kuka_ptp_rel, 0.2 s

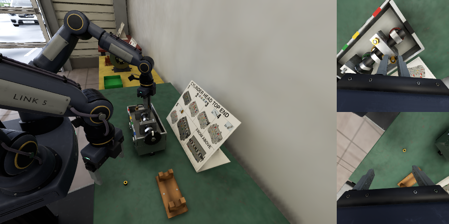R joints -61 -5 -67 131 -31 53 64, 292 -280 206, 0 0 -100, 76 65 0, 93. L joints -15 51 6 76 -27 63 -19, 546 57 168, 0 0 -100, 80 60 0, 21. Torso joints 578. Base. Camera 297 -611 629, 41 71 -58, 88 -46 5

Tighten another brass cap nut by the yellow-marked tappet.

L: PTP_REL {A1 -3.04, A2 -0.09, A3 -5.10, A4 -0.04, A5 4.24, A6 -1.01, A7 20.35}
